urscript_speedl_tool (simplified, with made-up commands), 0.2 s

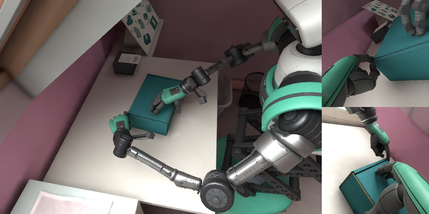R 10 747 562, -19 98 -4, -96 -20 -20, 96, tips 15 -13 123, 21 101 125, 4 107 125, -12 107 122, -28 104 102. L -170 782 507, -10 93 36, 24 37 -90, 0, tips 32 -78 95, 30 -110 121, 5 -40 64, -10 -37 59, -22 -37 54. Base. Camera 1539, -1 78 62, 100 2 0

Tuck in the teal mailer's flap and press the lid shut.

right: speedl(in_tool([0.001, -0.008, 0.013, 0.05, 0.01, 0.00]), a=5)
right: rq_move(0)
right: set_thumb([0.000, 0.000, 0.000])
right: set_index([0.000, -0.012, 0.006])
right: set_middle([0.000, 0.000, 0.000])
right: set_ring([0.000, 0.000, 0.000])
right: set_little([0.000, 0.000, 0.000])
left: speedl(in_tool([0.000, 0.000, 0.000, 0.00, 0.00, 0.00]), a=5)
left: rq_move(255)
left: set_thumb([0.000, 0.000, 0.000])
left: set_index([0.000, -0.006, -0.002])
left: set_middle([0.000, 0.000, 0.000])
left: set_ring([0.000, 0.000, 0.000])
left: set_little([0.000, 0.000, 0.000])
set_base([0.000, 0.000, 0.00])
